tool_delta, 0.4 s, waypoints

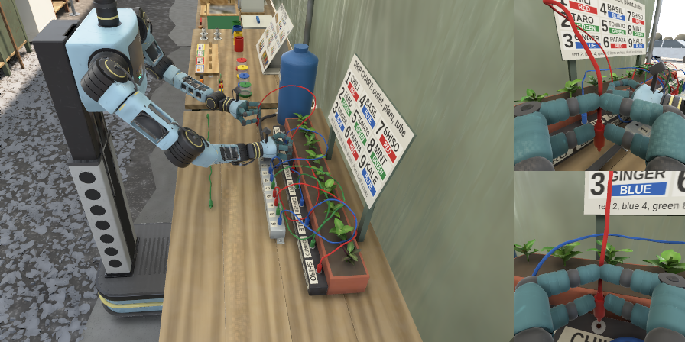R 168 825 1174, 95 0 33, 33 -2 -95, 0, tips 19 -5 109, 19 7 109, -19 12 108, -19 -11 108. L 42 775 1283, 84 -1 -54, -54 -1 -84, 0, tips 19 7 109, 19 -6 109, -19 -11 108, -19 12 108. Base. Camera 926, 2 63 77, 100 -3 0

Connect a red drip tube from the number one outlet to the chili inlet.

R498501500500500500500t500504497i500492495m500492495r500508495 L499500501500500500500t500495497i500507495m500507495r500493495 B500500500
